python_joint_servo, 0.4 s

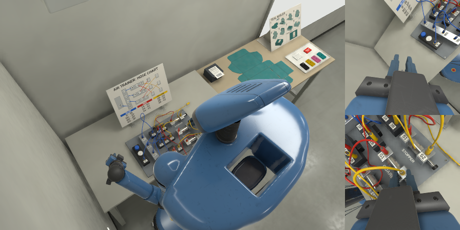R joints 38 -9 104 39 -94 -87, 399 -287 70, 37 50 -78, 79 -61 -1, 22. L joints 32 -3 142 38 -109 -83, 432 283 306, 60 -31 -74, -79 -37 -49, 22. Torso joints 756. Base. Camera -129 447 1586, 37 -38 -85, -68 -74 4
right.servo_j([0.657, -0.163, 1.817, 0.673, -1.643, -1.520])
right.gripper.move(0.022)
left.servo_j([0.560, -0.047, 2.471, 0.661, -1.902, -1.448])
left.gripper.move(0.022)
torso.move(0.756)
base.move(0.000, 0.000, 0.000)

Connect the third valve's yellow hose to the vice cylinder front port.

right.servo_j([0.673, -0.164, 1.882, 0.640, -1.703, -1.499])
